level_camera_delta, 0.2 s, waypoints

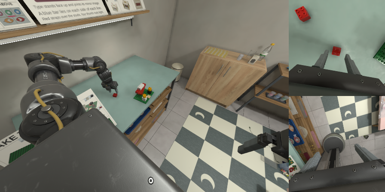R 327 298 33, 0 100 0, 77 0 -64, 110. L -256 584 584, 4 98 21, 98 0 -18, 52. Base. Head 40 47. Camera 647, 1 74 68, 100 -1 0

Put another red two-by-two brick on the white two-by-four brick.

R501499500500500500500 L502535502500500500501 B500500500
